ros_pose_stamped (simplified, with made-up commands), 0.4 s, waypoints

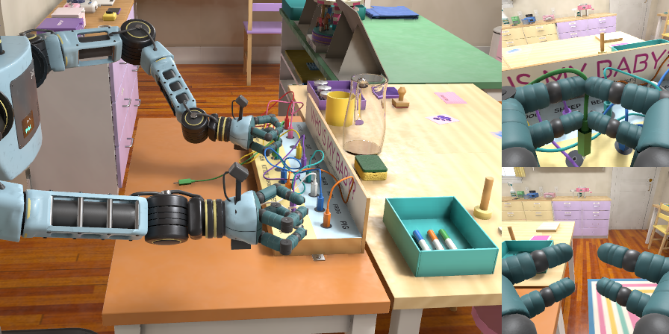R 642 -459 225, 100 0 0, 0 -100 1, 19, tips 19 -18 109, 19 18 109, -19 18 109, -19 -18 109. L 687 77 139, 98 -20 -6, -21 -97 -10, 0, tips 19 6 108, 19 -7 109, -19 -8 109, -19 8 109. Base. Camera 461 -1283 696, 10 90 -42, 100 -9 2
right_pose: {position: {x: 0.6424, y: -0.4588, z: 0.2255}, orientation: {x: 0.706, y: 0.001, z: 0.708, w: 0.003}}
right_gripper: {position: 0.0190}
right_thumb: {thumb_x: 0.0186, thumb_y: -0.0176, thumb_z: 0.1095}
right_index: {index_x: 0.0186, index_y: 0.0176, index_z: 0.1090}
right_middle: {middle_x: -0.0186, middle_y: 0.0178, middle_z: 0.1091}
right_ring: {ring_x: -0.0186, ring_y: -0.0179, ring_z: 0.1091}
left_pose: {position: {x: 0.6873, y: 0.0773, z: 0.1391}, orientation: {x: 0.721, y: -0.108, z: 0.684, w: 0.036}}
left_gripper: {position: 0.0000}
left_thumb: {thumb_x: 0.0186, thumb_y: 0.0059, thumb_z: 0.1083}
left_index: {index_x: 0.0186, index_y: -0.0066, index_z: 0.1086}
left_middle: {middle_x: -0.0186, middle_y: -0.0081, middle_z: 0.1086}
left_ring: {ring_x: -0.0186, ring_y: 0.0079, ring_z: 0.1086}
base: {forward: 0.0000, left: 0.0000, turn_left: 0.000}

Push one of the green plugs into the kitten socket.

right_pose: {position: {x: 0.6425, y: -0.4587, z: 0.2255}, orientation: {x: 0.706, y: 0.001, z: 0.708, w: 0.003}}
right_gripper: {position: 0.0187}
right_index: {index_x: 0.0186, index_y: 0.0174, index_z: 0.1089}
right_middle: {middle_x: -0.0186, middle_y: 0.0180, middle_z: 0.1091}
right_ring: {ring_x: -0.0186, ring_y: -0.0186, ring_z: 0.1094}
left_pose: {position: {x: 0.6955, y: 0.0773, z: 0.1127}, orientation: {x: 0.731, y: -0.129, z: 0.670, w: 0.014}}
left_thumb: {thumb_x: 0.0186, thumb_y: 0.0001, thumb_z: 0.1039}
left_index: {index_x: 0.0186, index_y: 0.0029, index_z: 0.1010}
left_middle: {middle_x: -0.0186, middle_y: 0.0011, middle_z: 0.1015}
left_ring: {ring_x: -0.0186, ring_y: -0.0017, ring_z: 0.1013}
